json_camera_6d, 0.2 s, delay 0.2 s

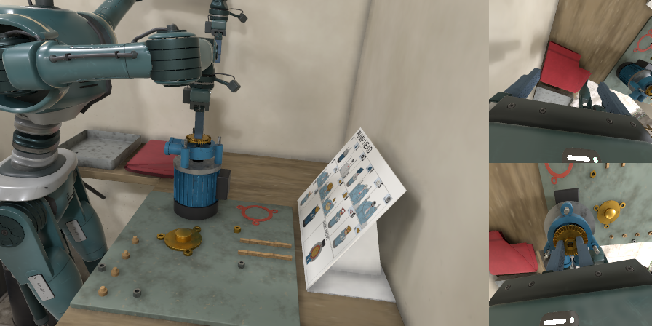R -120 -81 990, -10 93 36, 5 37 -93, 23. L -96 -367 1297, -8 92 38, 10 38 -92, 110. Base. Camera 553, 8 -92 -38
{"right": {"position": [-0.120, -0.081, 0.990], "rotation": [0.994, 0.071, 0.084, 0.052, 0.370, -0.927], "gripper": 0.023}, "left": {"position": [-0.096, -0.367, 1.297], "rotation": [0.992, 0.039, 0.120, 0.096, 0.383, -0.919], "gripper": 0.110}, "base": [0.000, 0.000, 0.000]}

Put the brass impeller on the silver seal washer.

{"right": {"position": [-0.121, -0.072, 0.994], "rotation": [0.994, 0.066, 0.086, 0.056, 0.374, -0.926], "gripper": 0.013}, "left": {"position": [-0.096, -0.367, 1.297], "rotation": [0.992, 0.039, 0.120, 0.096, 0.383, -0.919], "gripper": 0.110}, "base": [0.000, 0.000, 0.000]}
